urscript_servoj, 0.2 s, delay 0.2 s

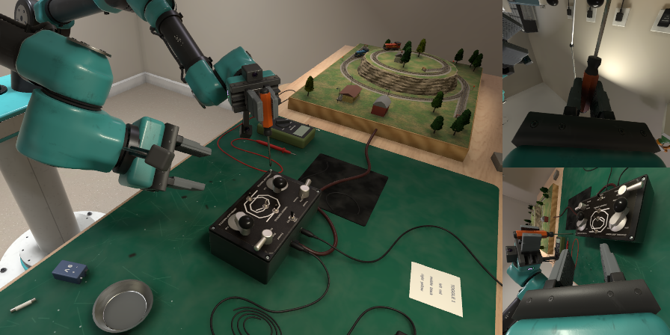R joints -1 63 37 37 47 156, 927 -160 149, 56 66 -50, 25 -71 -66, 44. L joints -8 68 57 -62 -38 26, 962 1 197, 72 -69 2, 69 72 11, 17. Camera 1196 -489 465, -37 71 -60, 87 49 4
servoj([-0.0191, 1.1060, 0.6412, 0.6449, 0.8234, 2.7271]) # right
rq_move(135) # right
servoj([-0.1478, 1.1860, 1.0026, -1.0814, -0.6633, 0.4603]) # left
rq_move(209) # left

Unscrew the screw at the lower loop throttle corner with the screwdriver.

servoj([-0.0188, 1.1059, 0.6417, 0.6483, 0.8228, 2.7241]) # right
servoj([-0.0603, 1.3477, 0.6241, -1.6633, -0.8976, 0.9632]) # left
rq_move(255) # left
